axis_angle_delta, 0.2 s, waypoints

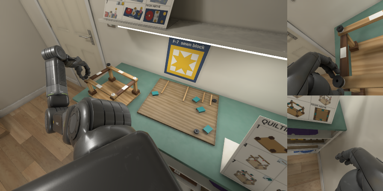R 277 -376 204, -25 4 -97, 95 -16 -26, 96, tips 15 -12 123, 21 106 124, 4 106 125, -13 107 122, -28 104 102. L -19 783 171, 0 0 -100, -64 -77 0, 30, tips 14 -25 124, 24 -70 126, 6 -69 125, -10 -42 58, -22 -41 52. Base. Head 62 46. Camera 26 72 618, 33 61 -72, 88 -47 0

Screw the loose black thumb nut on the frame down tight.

right position: 0.0 0.0 0.0
left position: 0.1 0.0 0.1; rotation: 0.00 0.00 1.00 28.7; gripper: 3.1; thumb: 0.0 0.0 0.0; index: 0.0 0.0 0.0; middle: 0.0 0.0 0.0; ring: 0.0 0.1 0.5; little: 0.1 0.1 0.5
base: 0.0 0.0 0.0
